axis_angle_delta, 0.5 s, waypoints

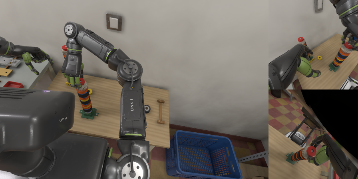R 388 68 333, 0 0 -100, -100 -4 0, 38, tips 15 18 124, 24 71 125, 6 70 125, -10 41 66, -21 39 59. L 437 261 337, -17 -47 -87, -94 35 0, 48, tips 15 -4 125, 15 -90 126, 6 -43 74, -10 -41 66, -22 -39 59. Base. Camera -17 -174 868, 61 -3 -79, 11 -99 13

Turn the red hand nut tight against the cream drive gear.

right position: 0.1 0.0 0.0; rotation: 0.01 0.01 -1.00 24.8; gripper: 1.8; thumb: 0.1 1.1 -0.1; index: -0.1 -0.4 0.0; middle: 0.0 -0.5 -0.2; ring: 0.0 0.0 -0.3; little: 0.0 0.1 -0.2
left position: 0.0 0.0 0.0; gripper: 4.7; thumb: 0.0 0.0 0.0; index: 0.0 -0.1 0.0; middle: 0.0 0.0 -0.1; little: 0.1 0.0 0.0
